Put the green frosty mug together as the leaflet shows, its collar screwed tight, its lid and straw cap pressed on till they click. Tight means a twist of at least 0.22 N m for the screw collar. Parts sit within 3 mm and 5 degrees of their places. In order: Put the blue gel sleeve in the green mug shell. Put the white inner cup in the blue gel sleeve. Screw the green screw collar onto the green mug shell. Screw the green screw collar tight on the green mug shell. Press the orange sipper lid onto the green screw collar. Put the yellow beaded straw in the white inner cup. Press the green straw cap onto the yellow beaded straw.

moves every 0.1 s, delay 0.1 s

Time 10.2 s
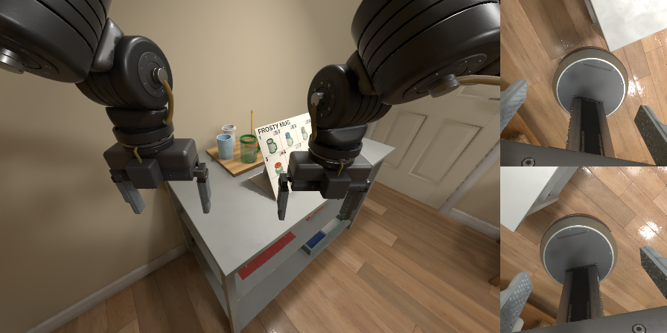C535 R530570307500600500600500500110e592501302 L466564306500600500600500500110e404494295 E500534

hold
R500499500 L500499500
R500495500e500495500 L500495500e500495500
R500490500e500490500 L500490500e500490500
R500484500e500484500 L500484500e500483501
R500480499e500480500 L500479499e500479500
R500474499e500476499 L500474500e500476499
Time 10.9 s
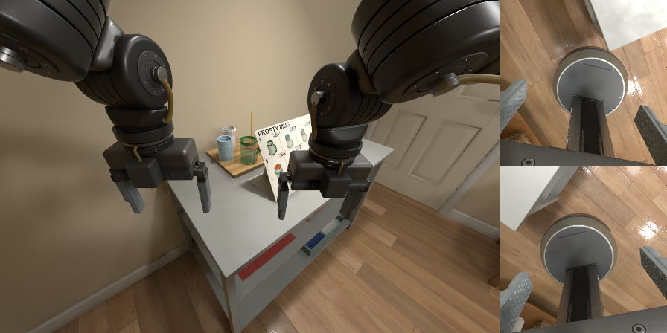C535 R530570307500600500600500500110e592501302 L466564306500600500600500500110e404494294 E500534

R500470499e500473497 L500471500e501474497
R500472500e500474498 L500472500e501475498
R500476500e500476499 L500476499e500476499
R500478500e500477501 L500477499e500477500
R500476501e500476500 L500477500e500476500
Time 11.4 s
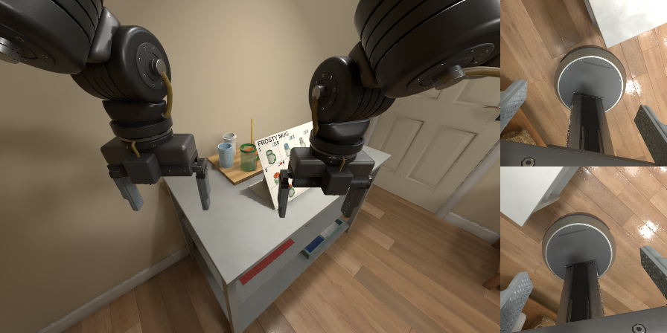C535 R530568307500600500600500500110e592500302 L466562306500600500600500500110e404493294 E500534

R500475500e500476500 L500476500e500476500
R500476500e500477500 L500477500e500477501
R500477499e500477500 L500476500e500477500
R500477500e500477500 L500477500e500477500
R500478500e500477500 L500477500e500477500
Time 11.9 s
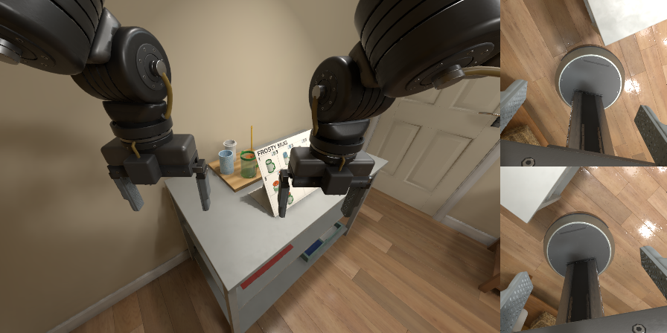C535 R530568307500600500600500500110e592500301 L466562306500600500600500500110e404493294 E500534

R500478500e500478501 L500479500e500478501
R500477500e500477501 L500477500e500477500
R500475500e500476500 L500476500e500476500
R500477500e500477500 L500477499e500477500
R500477499e500477500 L500477499e500477500
